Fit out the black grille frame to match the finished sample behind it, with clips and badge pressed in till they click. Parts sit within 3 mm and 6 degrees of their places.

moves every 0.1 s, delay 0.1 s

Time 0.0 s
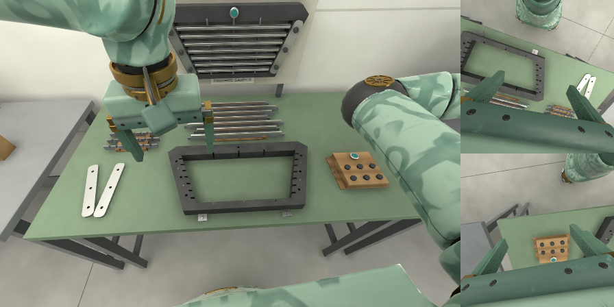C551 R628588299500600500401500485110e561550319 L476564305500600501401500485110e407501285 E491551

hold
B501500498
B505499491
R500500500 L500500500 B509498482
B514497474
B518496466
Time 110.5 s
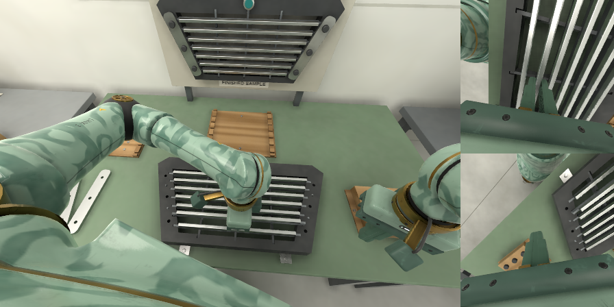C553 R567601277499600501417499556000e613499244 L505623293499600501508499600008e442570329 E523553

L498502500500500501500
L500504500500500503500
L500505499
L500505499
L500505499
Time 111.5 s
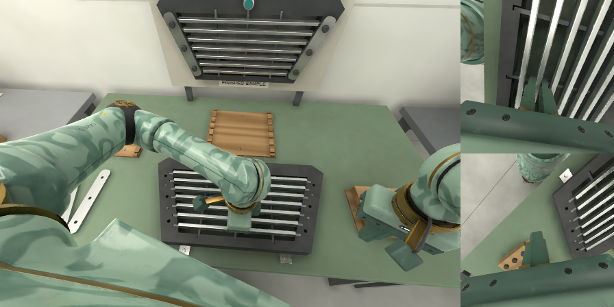C553 R567601277499600501417499556000e613499245 L505627293498600501508499600008e442572328 E523553

L500500500500500500500
hold
hold
hold
hold
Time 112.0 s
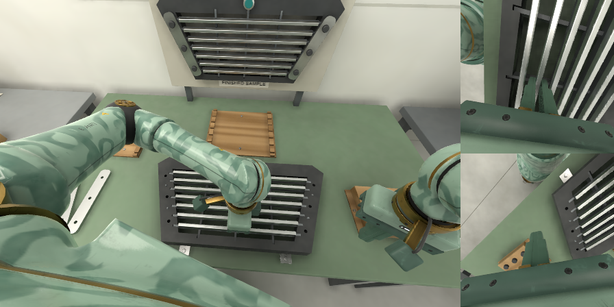C553 R567601277499600501417499556000e613499245 L505627293498600501508499600008e442572328 E523553

hold
L499500500500500501510
L499500499500500501507
R502500499500500500532 L500497499
R510500496e513508487 L501487500
R521499492500499500500e523515474 L500478501
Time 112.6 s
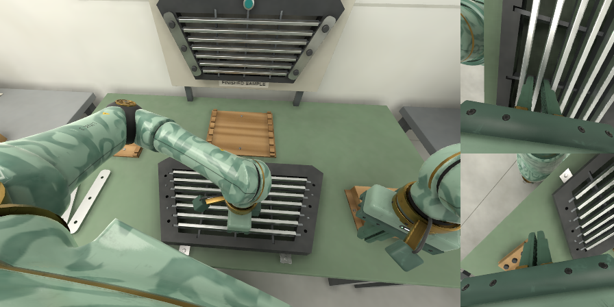C553 R568601277499600501417499556019e613499244 L505627293497600501508499600015e443571328 E523553

R535499487e527516460 L496476505500498499500
R544500484500499500500e526515451 L490479512500494500500
R547500483500498499500e523518447 L480488523500489500500
R548500484 L474496532500486500535
R549500484500499499500 L468500538500483500500
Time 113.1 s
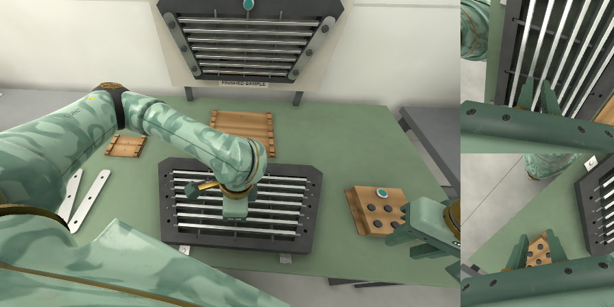C553 R586601271499600501416499555032e625508223 L501617299498600501500499600015e437563331 E523553

R549499484500499499500 L465500541501482500500
R548499484501498500500e506530448 L463500540501481500500
R546500485e504537450 L461500539501481500500
R537501487500499499500 L458500535501481500500
R526500491498499497500 L456500530500482500500
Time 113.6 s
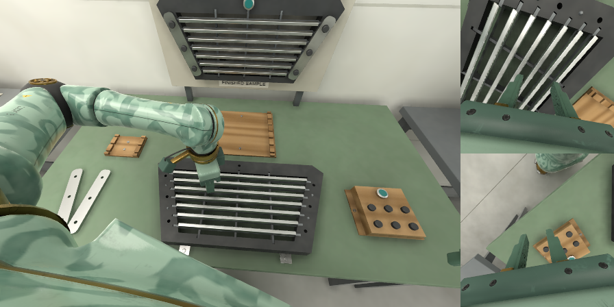C553 R611601262498600502415497553032e630523195 L483617319499600501468499595050e411558326 E523553

R514499495 L456500524500482500500
L458500519501482500500
L460500512501482500500
L459500508500482500500
L456499506500482500500
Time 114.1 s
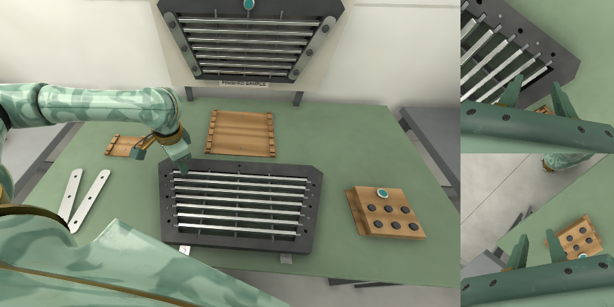C553 R618601259500600500414500552032e630527190 L461617331499600501439499579050e391551314 E523553

L453499503500481500500
L450500501501481500500
L449500499501481500500
L449500499500482500500
L449499500500481500500
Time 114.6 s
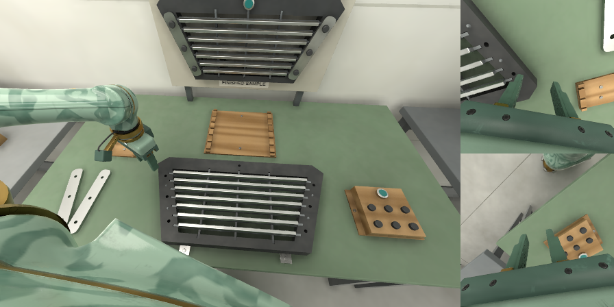C553 R618601259500600500414500552032e630527190 L437617333500600501416499555050e377542297 E523553

L449500500500481500500
L450500499500481500500
L456500499500482500500
L463502500501484500500
L467510502501489500500
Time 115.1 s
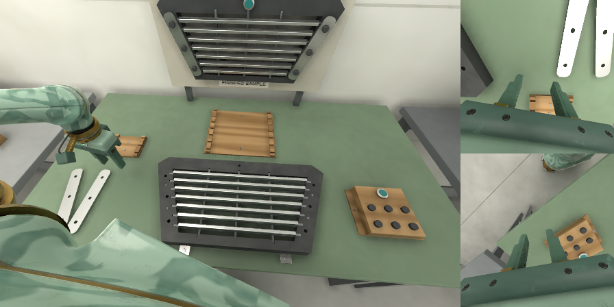C553 R618601259500600500414500552032e630527190 L411617333500600501403500524050e370531282 E523553

L471517503500495500500
L479521504500498498500
L487521503500499497500
L494513501
hold
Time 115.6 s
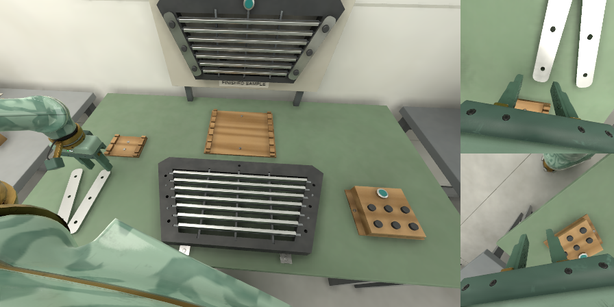C553 R618601259500600500414500552032e630527190 L398626335503600501401503513050e369531280 E523553

hold
L500499500
L499501501
L498506501500500502500
L498511501500499503500
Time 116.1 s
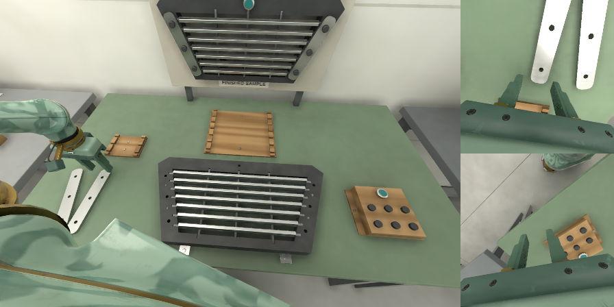C553 R618601259500600500414500552032e630527190 L398627335503600501401503513050e369531281 E523553

L499518501
L499520500
L499514499
L500505500
hold
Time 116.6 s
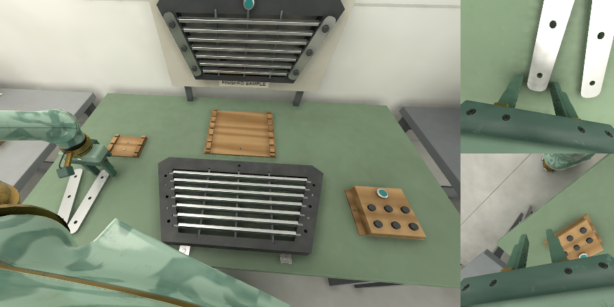C553 R618601259500600500414500552032e630527190 L397635335501600501401501512050e370534285 E523553

hold
L500499500500500500460
L500499500500500500460
L500499500500500500465
hold
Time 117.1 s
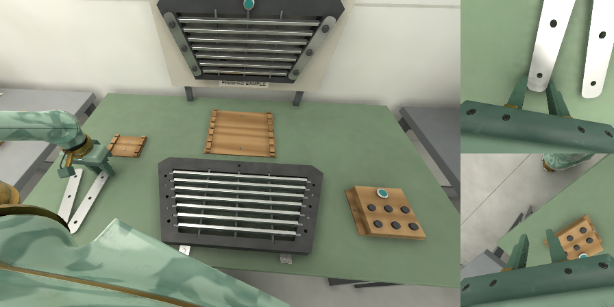C553 R618601259500600500414500552032e630527190 L397635336501600501401501512033e371534285 E523553

hold
L500495499
L500487499
L500477500
L500471500e496492486
L511470499e497495489
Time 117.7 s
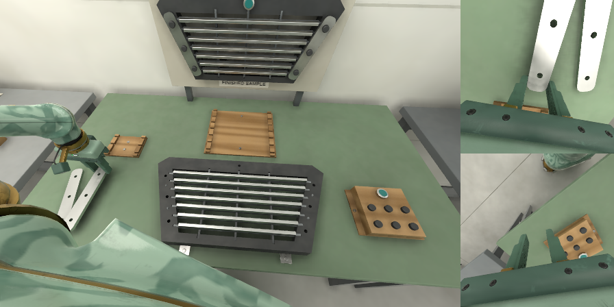C553 R618601259500600500414500552032e630527190 L397629336501600501401500512033e370532283 E523553

L529473497e499499497
L544481497
L552491497500502500500
L555498496500504500500
L556499496500504500500
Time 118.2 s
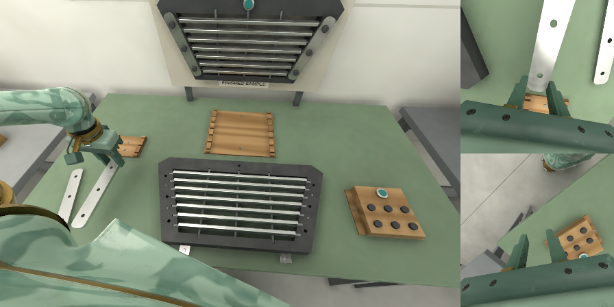C553 R618601259500600500414500552032e630527190 L416619334500600501401500513033e370533284 E523553

L556500496499504500500
L556500496499503500500
L556500496500503499500
L556499496500503499500
L556499496500503499500e534522538
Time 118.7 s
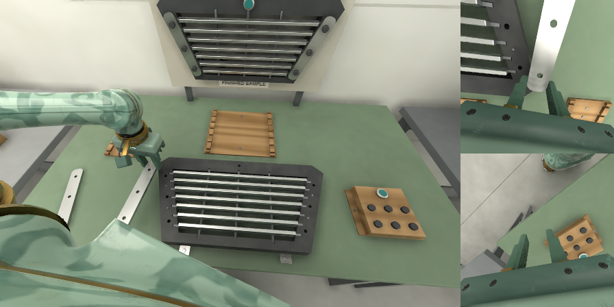C553 R618601259500600500414500552032e630527190 L445619332500600501402500519033e379545301 E523553

L556499496500503500500
R500500500 L555500496500503500500
L555500496500504500500
L555499496500504499500
L555499496500503499500
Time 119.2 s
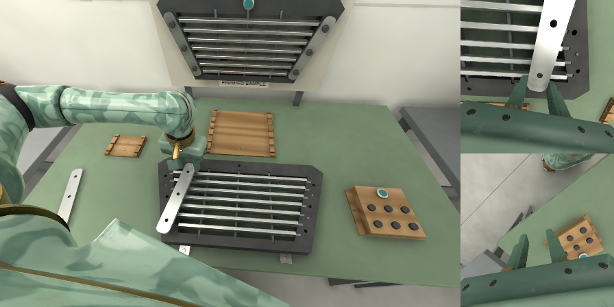C553 R618601259500600500414500552032e630527190 L477619329500600501403500526033e404557322 E523553

L555500496500503500500
L556499496500503500500
L556499496500503499500
L555499496500503499500
L555499496500503499500
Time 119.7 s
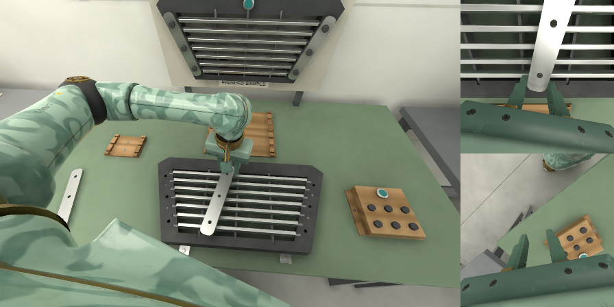C553 R618601259500600500414500552032e630527190 L506619327500600501405500531033e433560331 E523553

L555499496500503499500
L555500496500503499500
L556500496500504499500e554505493
L555499497e554504489
L555499497500503499500e554502485
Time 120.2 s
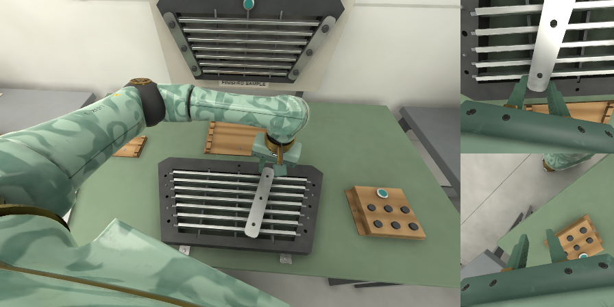C553 R618601259500600500414500552032e630527190 L532619325500600500407500536033e456561331 E523553

L555499497501503499500e553500482
L555500496501504499500
L550501497
L542502498
L529506499500500498500
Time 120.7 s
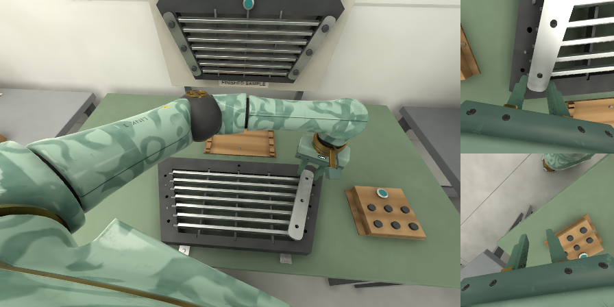C553 R617601259500600500414500552032e629527190 L559619323500600500408499540033e484561320 E523553

L516510500499500496500
L506510501
hold
hold
hold
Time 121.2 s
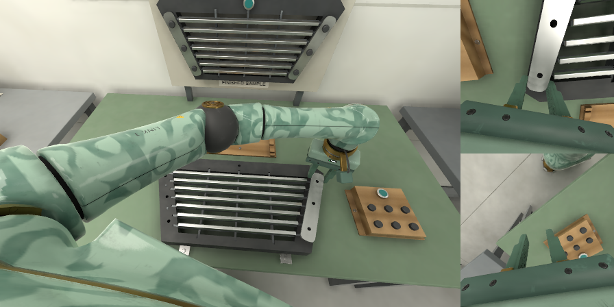C553 R618601259500600500414500552032e630527190 L565622322503600500408503540033e492562314 E523553

hold
L499500500
hold
L499500500
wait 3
L499501500500500501500
L498503500501500502500
L499504499501501502500
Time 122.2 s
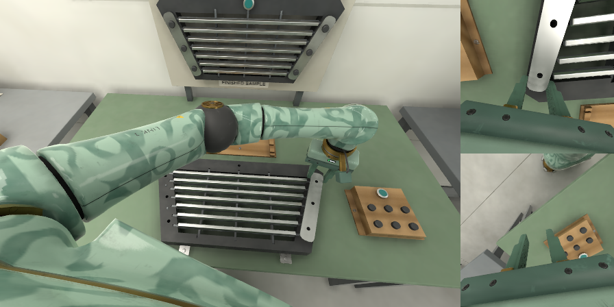C553 R617601259500600500414500552032e630527190 L565623323503600500408503540033e492562314 E523553

L500504499
L500504500
L499505500
L499505500
L499505500
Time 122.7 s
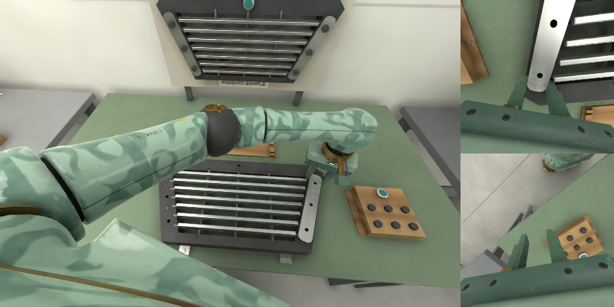C553 R617601259500600500414500552032e630527190 L565626322501600500408501540033e493563312 E523553

L499505500
L499499500500500500500
hold
hold
hold
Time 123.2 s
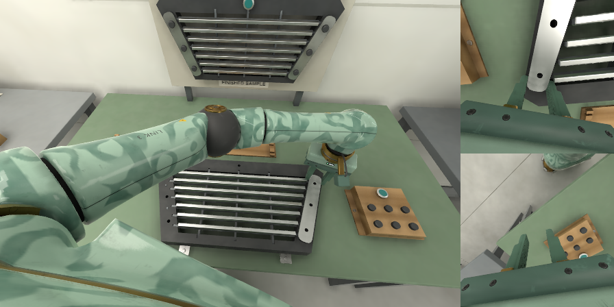C553 R617601259500600500414500552032e629527190 L565626322501600500408501540033e492563313 E523553

hold
hold
L500500500500500500510
L500500500500500500505
hold
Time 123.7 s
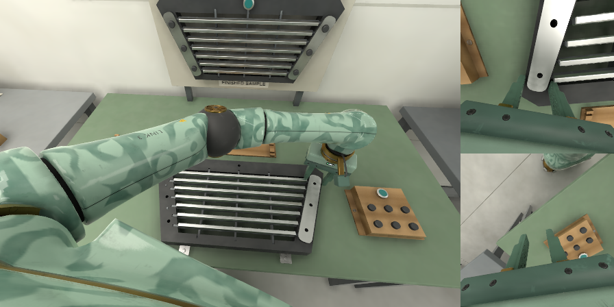C553 R617601259500600500414500552032e630527190 L565626323501600501408501540038e493563312 E523553

hold
L499493500
L499482500
L489478501500499500500
L473482501500498500500
L456490503500496500500
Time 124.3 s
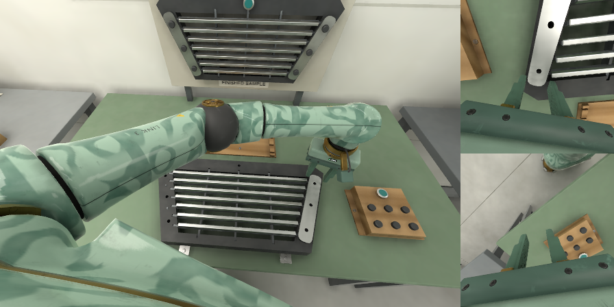C553 R617601259500600500414500552032e629527190 L563620323501600501408501540038e490561315 E523553

L446496503499495500500
L441499503499494501511
L439500503499494501500
L440500503499494501500
L440501503499495501500
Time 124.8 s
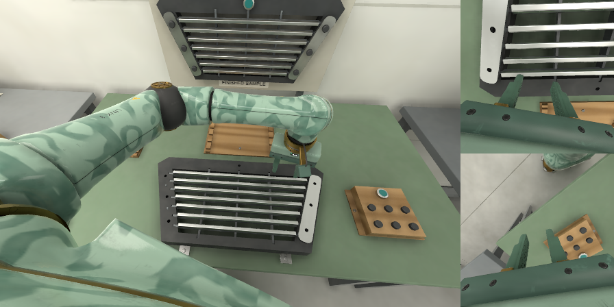C553 R617601259500600500414500552032e630527190 L537617325502600501405501532049e464562329 E523553

L440501503499495501500
L439501503499494501500
L439500503499494501500e442497496
L440500503500494501500e442496492
L440501503500494501500e442495487
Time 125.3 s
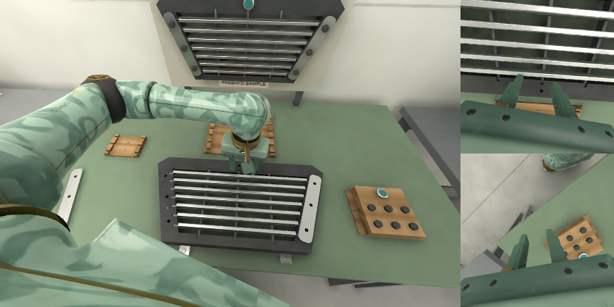C553 R618601259500600500414500552032e630527190 L507618327502600501402502522049e433560332 E523553

L440501503499494501500e443493483
L440500503499494501500e444491478
L439500503499494501500
L440500503500494501500
L440500504500494501500
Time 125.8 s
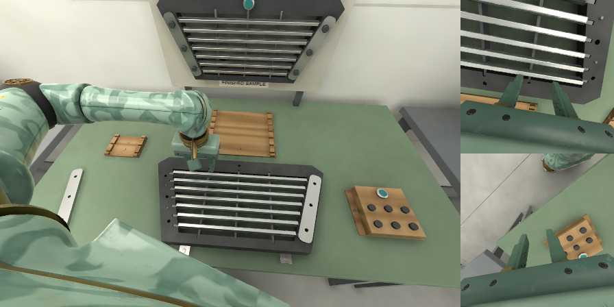C553 R618601259500600500414500552032e630527190 L477618329502600501401501512049e404556322 E523553

L441500503500495501500
L441500503500495501500
L441500503500494500500
L441500504499494500500
L442500504500494501500
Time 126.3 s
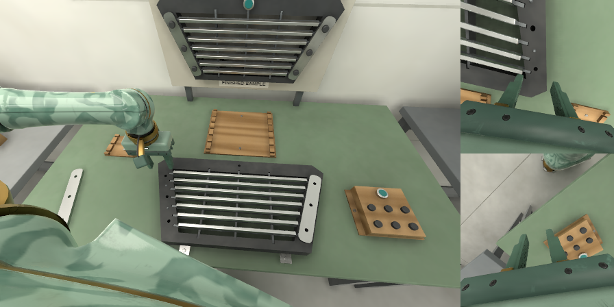C553 R618601259500600500414500552032e630527190 L446618331501600501400501502049e380545303 E523553

L442499504500494501500
L441499503500494500500
L441499503500495500500
L441500503500495501500e491484472
L441500504500494501500e493488475
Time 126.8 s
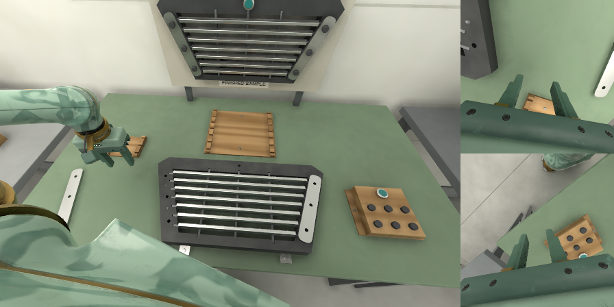C553 R618601259500600500414500552032e630527190 L416618334501600501400501492049e370533285 E523553

L442500504500494500500e495491479
L441500503500494500500
L444504503500495500500
L449510503500496501500
L460517502500497500500
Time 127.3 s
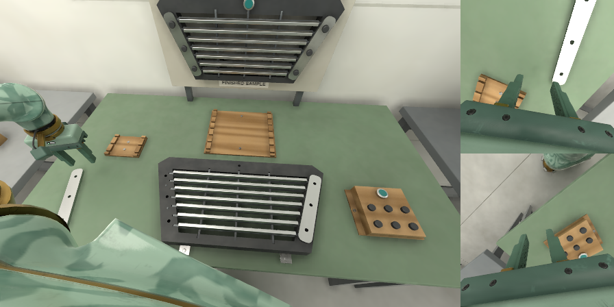C553 R618601259500600500414500552032e630527191 L386619336501600501402501482049e368528275 E523553

L474522502501498498500
L487518501
L495509500
hold
hold
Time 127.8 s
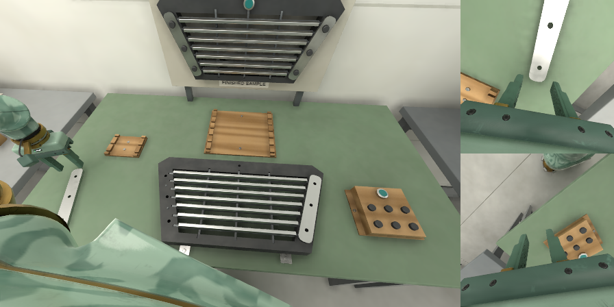C553 R618601259500600500414500552032e630527190 L373627337503600502402503479049e368530277 E523553

L500500500
L500504500
L500511500500500502500
L500517499
L500519499
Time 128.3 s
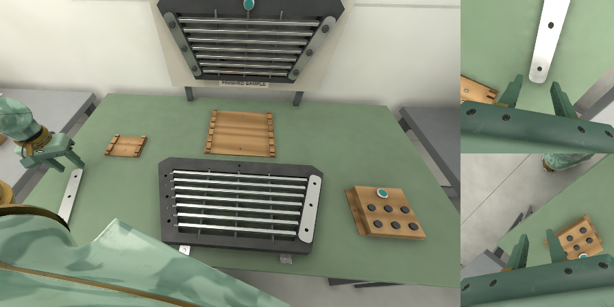C553 R618601259500600500414500552032e630527191 L373629337502600502402502479049e368531278 E523553

L500515499
L500508499
hold
hold
L500500500500500501460
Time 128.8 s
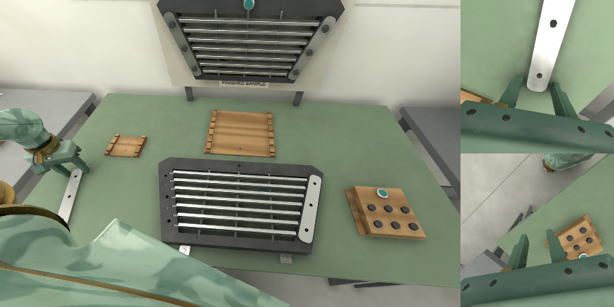C553 R618601259500600500414500552032e630527190 L373636337501600502402501479049e369533281 E523553

L500500500500500501460
L500500500500500500465
hold
L500498500
L500491500
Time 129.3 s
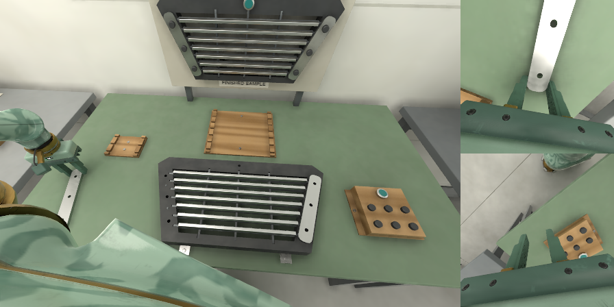C553 R618601259500600500414500552032e630527190 L373636337501600502402501479033e369533281 E523553

L500482500
L500474499e497493487
L503471499e497493486
L518471499e498493489
L536475499e499494493
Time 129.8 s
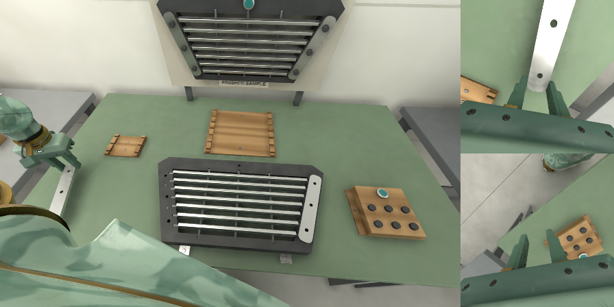C553 R617601259500600500414500552032e630527190 L374626337500600502402501479033e368530276 E523553

L549485498
L554494497499499500500
L556499497
L556500497
L556500497500499499500
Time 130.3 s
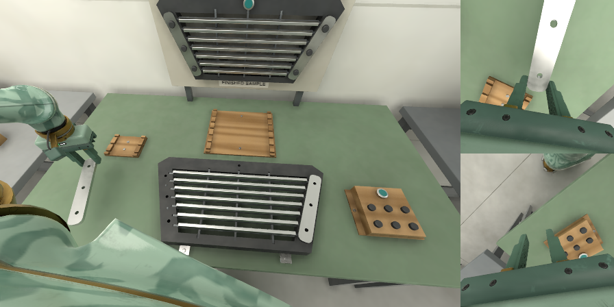C553 R618601259500600500414500552032e630527190 L397619335500600501403500478033e368529278 E523553

L557500497
L557499497
L556500497500499500500
L555500498
L553500498500499499500
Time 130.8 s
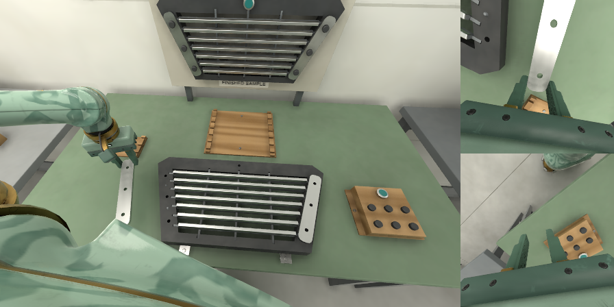C553 R618601259500600500414500552032e630527190 L429619333500600502403500476033e375540294 E523553

L548502498
L538504498e520517526
L525508498500500498500
L512510499500500497500
L504508499
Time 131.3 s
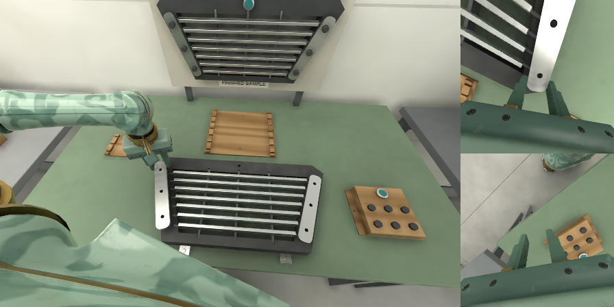C553 R618601259500600500414500552032e630527190 L448621333501600502403502475033e382548305 E523553

hold
L500500500
hold
hold
L499502500500500501500
L499504500500500502500
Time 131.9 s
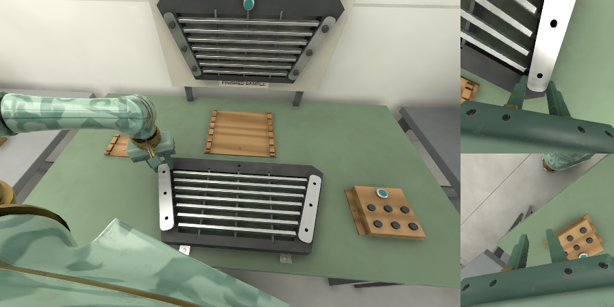C553 R618601259500600500414500552032e630527191 L449623333503600502403503475033e383549305 E523553

L500505499
L500505499
L500505499
L500505499
L500505500
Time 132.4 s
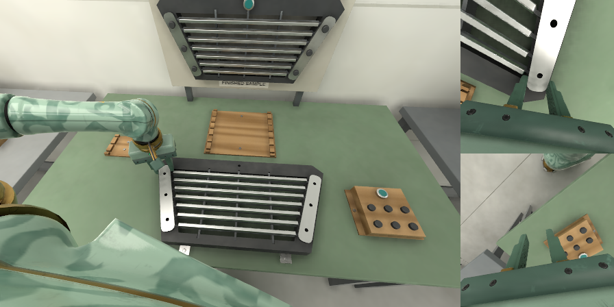C553 R618601259500600500414500552032e630527191 L449626332501600502403502475033e384550306 E523553

L500505500
L500499500
hold
hold
hold
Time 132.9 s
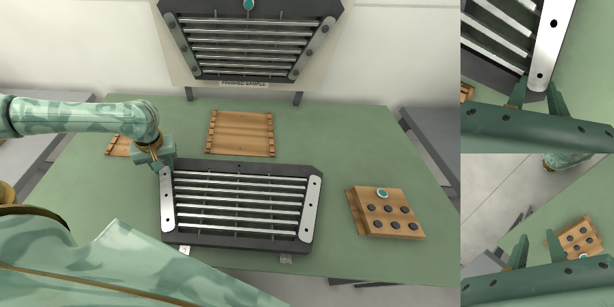C553 R618601259500600500414500552032e630527190 L449626332501600502403502475033e384550306 E523553

hold
hold
L499500500500500501510
L499500500500500501505
hold
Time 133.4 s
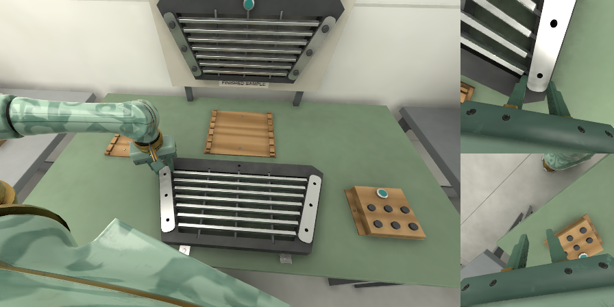C553 R618601259500600500414500552032e630527190 L449626332501600502403501475035e384550306 E523553

hold
L500495500
L500484500500500499500
L500474498
L501469496
